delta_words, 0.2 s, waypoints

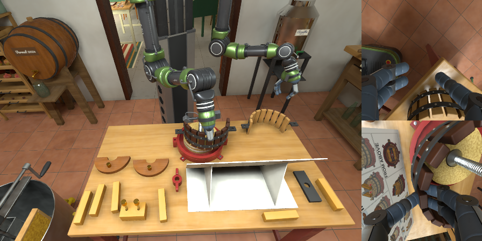R 96 535 486, 17 97 17, -6 -16 99, 4, tips 0 -9 144, 12 12 146, -12 12 147. L 551 600 831, 2 100 2, 59 0 -81, 40, tips 0 29 146, 12 -27 147, -12 -28 147. Base. Camera 730, -2 68 73, 100 3 0

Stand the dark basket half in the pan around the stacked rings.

R left 24 down 2 away 9 tipaway 0 close 4t500521489i500478488m500477488 L right 0 tipaway 0 open 1t500500500i500500500m500500500 B500500500
